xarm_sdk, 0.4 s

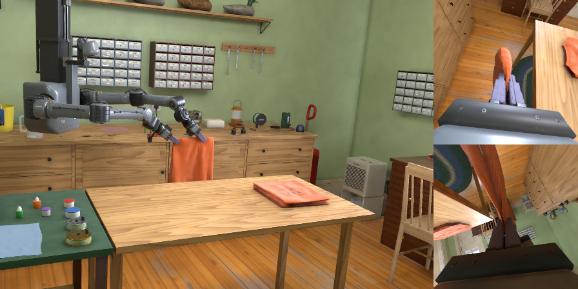R 659 183 192, 59 56 -57, -57 80 19, 8. L 798 285 195, 58 39 -72, 58 -81 3, 10. Base. Camera 1288 -2201 692, -16 97 -20, 98 17 7
right.set_servo_cartesian([659.4, 183.2, 192.2, 161.3, 52.7, -159.5])
right.set_gripper_position(69)
left.set_servo_cartesian([798.2, 284.8, 195.3, 177.3, -44.2, 37.5])
left.set_gripper_position(88)
base.move(0.0, 0.0, 0.0)

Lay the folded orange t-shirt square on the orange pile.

right.set_servo_cartesian([666.9, 196.9, 163.4, 156.4, 52.2, -163.5])
right.set_gripper_position(37)
left.set_servo_cartesian([805.5, 298.5, 166.2, 181.0, -44.3, 34.9])
left.set_gripper_position(47)
